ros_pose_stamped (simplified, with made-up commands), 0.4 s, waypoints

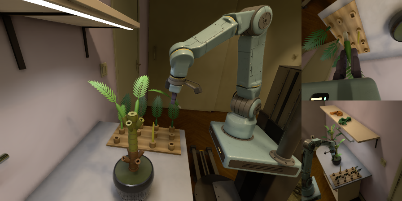R 449 178 1075, 6 -16 -99, 21 97 -14, 11. Base. Camera 470 763 1313, 13 -91 -38, -99 -15 3
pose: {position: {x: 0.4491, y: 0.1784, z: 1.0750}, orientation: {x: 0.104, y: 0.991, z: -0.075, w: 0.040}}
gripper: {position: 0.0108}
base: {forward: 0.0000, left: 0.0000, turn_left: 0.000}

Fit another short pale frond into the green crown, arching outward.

pose: {position: {x: 0.4062, y: 0.2635, z: 1.1028}, orientation: {x: -0.129, y: 0.991, z: 0.017, w: 0.028}}
gripper: {position: 0.0000}
base: {forward: 0.0000, left: -0.0001, turn_left: 0.000}
